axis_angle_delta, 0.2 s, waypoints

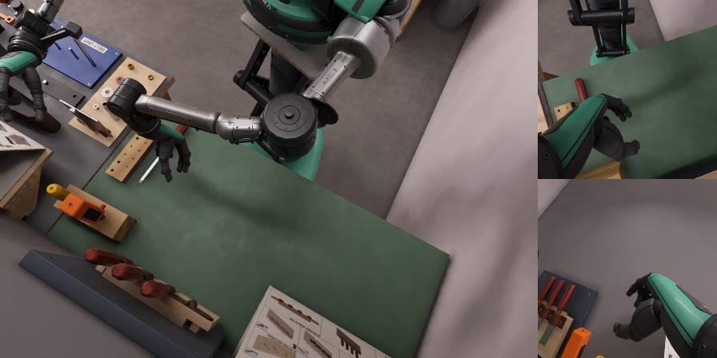R 640 -141 1167, 51 73 -45, 45 23 87, 37, tips 15 12 124, 15 82 125, 6 44 74, -10 40 66, -21 39 60. L 492 74 985, 50 54 -68, 68 24 69, 44, tips 15 -17 124, 24 -77 125, 7 -77 125, -10 -40 66, -21 -39 60. Base. Camera 545 414 1732, -26 -21 -94, -70 71 4

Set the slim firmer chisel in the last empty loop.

right position: 0.0 0.1 -0.1; gripper: 3.6; thumb: 0.0 0.0 0.0; index: 0.0 0.0 0.0; middle: 0.0 0.0 0.0; ring: 0.0 0.0 0.0; little: 0.0 0.0 0.0
left position: -2.5 -4.2 -2.0; rotation: -0.64 -0.06 0.77 22.3; gripper: 4.4; thumb: 0.0 0.0 0.0; index: 0.0 0.0 0.0; middle: 0.0 0.0 0.0; ring: 0.0 0.0 0.0; little: 0.0 0.0 0.0
base: 0.0 0.0 0.0
